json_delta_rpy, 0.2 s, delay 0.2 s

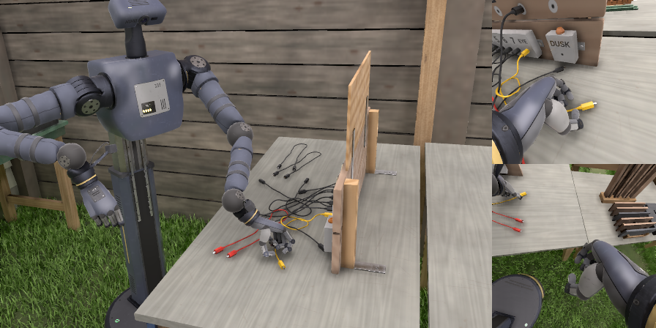R 386 -328 192, -26 33 -91, 95 -8 -30, 13, tips 18 27 106, 17 67 108, 6 43 74, -10 40 66, -21 39 60. L 675 38 19, 44 -20 -88, -41 -91 0, 12, tips 17 -28 106, 17 -66 107, 7 -43 74, -10 -40 65, -21 -39 59. Base. Camera 1512 -835 828, -69 62 -38, 68 73 -5

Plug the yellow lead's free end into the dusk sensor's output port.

{"left": {"position": {"x": 6.5, "y": -3.9, "z": -13.0}, "rotation": {"roll": 0.0, "pitch": 0.0, "yaw": -0.3}, "grip": 0.14, "thumb": {"thumb_x": 0.3, "thumb_y": 2.5, "thumb_z": 0.5}, "index": {"index_x": 0.3, "index_y": -3.3, "index_z": 0.4}, "middle": {"middle_x": 0.2, "middle_y": 0.0, "middle_z": 1.2}, "little": {"little_x": 0.0, "little_y": 0.0, "little_z": 1.3}}}
